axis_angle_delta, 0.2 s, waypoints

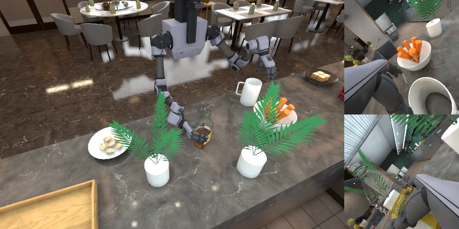R 690 -211 127, 52 85 0, 85 -52 0, 84, tips 16 -1 125, 26 104 125, 5 91 125, -15 92 122, -39 99 105. L 492 367 233, 0 0 -100, -100 0 0, 96, tips 15 12 123, 26 -105 124, 5 -106 125, -16 -106 122, -40 -102 103. Base. Camera 1257 -662 883, -69 30 -66, 42 91 -2

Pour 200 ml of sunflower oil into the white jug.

right position: 0.1 0.0 0.0; rotation: -0.40 -0.92 -0.02 0.2; gripper: 6.8; thumb: 0.1 3.6 0.0; index: -0.2 -2.3 0.4; middle: 0.0 -1.3 -0.2; ring: 0.0 -0.1 0.0; little: 0.0 -0.3 0.1
left position: 0.0 0.0 0.0; thumb: 0.0 0.0 0.0
base: 0.0 0.0 0.0
